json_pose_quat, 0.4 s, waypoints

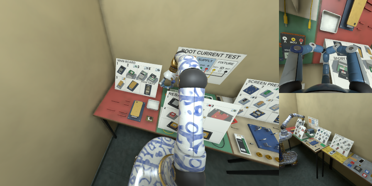R 576 127 170, -21 23 -95, 30 94 16, 10, tips 0 -16 133, 9 5 130, -11 8 133. Base. Camera 14 172 726, 62 17 -77, 27 -96 0
{"arm": {"position": [0.576, 0.127, 0.170], "rotation": [0.122, -0.139, -0.978, -0.099], "gripper": 0.010, "thumb": [0.000, -0.016, 0.133], "index": [0.009, 0.005, 0.130], "middle": [-0.011, 0.008, 0.133]}, "base": [0.000, 0.000, 0.000]}

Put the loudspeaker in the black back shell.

{"arm": {"position": [0.576, 0.127, 0.179], "rotation": [0.125, -0.139, -0.977, -0.099], "gripper": 0.000, "thumb": [0.000, -0.012, 0.130], "middle": [-0.009, 0.003, 0.130]}}
